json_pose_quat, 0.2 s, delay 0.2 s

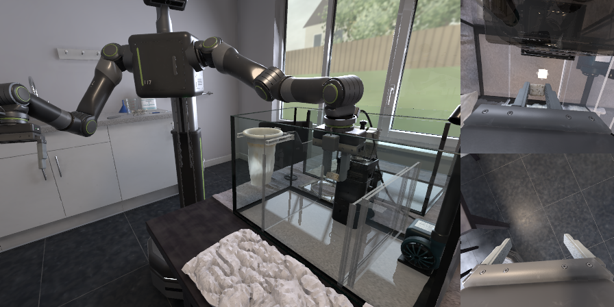R 631 -237 965, 33 14 -93, 44 -90 2, 110. L 549 640 942, -7 6 -100, 70 72 -1, 31. Camera 1115 453 1177, -94 -15 -31, -15 99 -3
{"right": {"position": [0.631, -0.237, 0.965], "rotation": [0.033, -0.958, -0.223, -0.180], "gripper": 0.110}, "left": {"position": [0.549, 0.640, 0.942], "rotation": [0.045, -0.376, -0.926, -0.014], "gripper": 0.031}}

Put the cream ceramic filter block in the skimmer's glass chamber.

{"right": {"position": [0.631, -0.237, 0.964], "rotation": [0.034, -0.958, -0.223, -0.180]}, "left": {"position": [0.539, 0.636, 0.875], "rotation": [0.043, -0.365, -0.930, -0.018], "gripper": 0.000}}
